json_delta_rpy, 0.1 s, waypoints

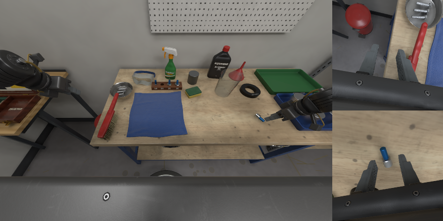R 431 -550 967, 25 12 -96, -43 90 0, 40. L 479 420 1103, 48 0 -88, -1 -100 0, 34. Base. Head 0 54. Camera 122 0 1460, 58 0 -81, 0 -100 0

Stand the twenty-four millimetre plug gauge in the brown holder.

{"right": {"position": {"x": 14.0, "y": -2.0, "z": -44.0}, "rotation": {"roll": -0.4, "pitch": -0.2, "yaw": 0.0}}, "left": {"position": {"x": 0.9, "y": -0.2, "z": 0.4}, "rotation": {"roll": -0.3, "pitch": -0.6, "yaw": 0.0}}, "head": {"pan": 0.1, "tilt": 0.0}}
